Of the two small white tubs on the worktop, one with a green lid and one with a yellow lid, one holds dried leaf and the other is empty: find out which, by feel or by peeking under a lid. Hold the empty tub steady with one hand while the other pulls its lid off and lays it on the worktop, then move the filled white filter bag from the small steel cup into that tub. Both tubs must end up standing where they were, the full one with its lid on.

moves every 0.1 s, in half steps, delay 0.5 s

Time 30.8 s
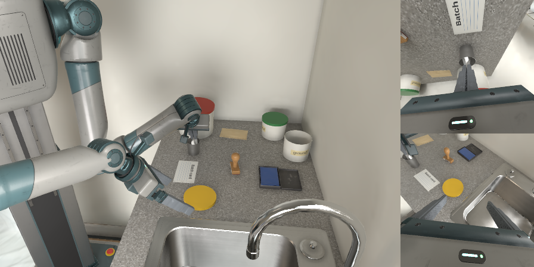C533 R484656413555576533551500414126e384586339 L492670513505579562400500508002e414657462

L502462504e529492475
L500448502e537488467
L500432502e548480444
L502418502500502500500e560468422
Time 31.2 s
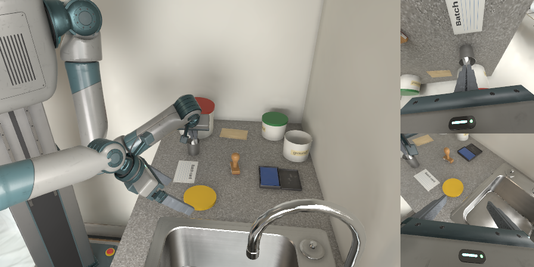C533 R484656413555576533551500414126e384586339 L492670513505579562400500508002e414657462

L520408503500512500500e575452400
L542408501502522500500e585438389
L578432500502532502500e589432399
L610460499502536502500e584446439
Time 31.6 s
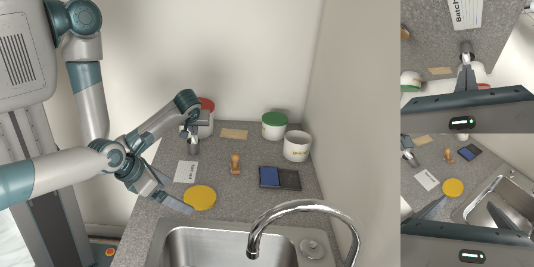C533 R484656413555576533551500414126e384586339 L493664513505579561400500508002e418656460

L634484498502540500500e578468484
L642496498502544498500
R498502506 L646504496500546498500
L646504494500548498500
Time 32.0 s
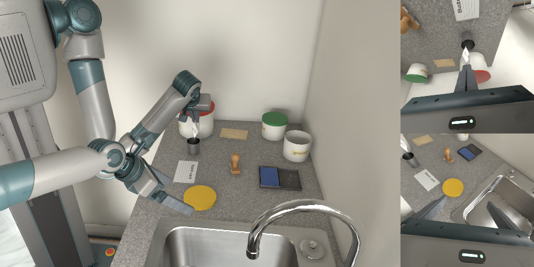C533 R484656413555576533551500414126e384586339 L496649512509579560401501514002e429650446

L646504490498548498500
L646504490498548498500
L644506490498548498500
L644506492498548498500e570484552
